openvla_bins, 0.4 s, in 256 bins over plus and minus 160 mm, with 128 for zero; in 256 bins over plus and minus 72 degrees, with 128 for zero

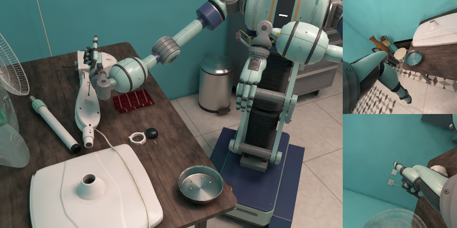R -362 -256 1408, -85 -51 13, 43 -52 74, 0, tips 68 94 80, 22 39 61, 5 38 58, -12 34 52. L 243 -57 1200, 0 77 64, 37 -59 71, 96, tips 15 12 123, 21 -106 124, 4 -106 125, -13 -107 122. Camera 982, 0 -77 -64

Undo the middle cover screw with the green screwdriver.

128 129 129 128 128 128 0 128 128 128 128 128 128 128 128 128 128 128 128 128 128 128 128 128 128 255 128 128 128 128 128 128 128 128 128 128 128 128
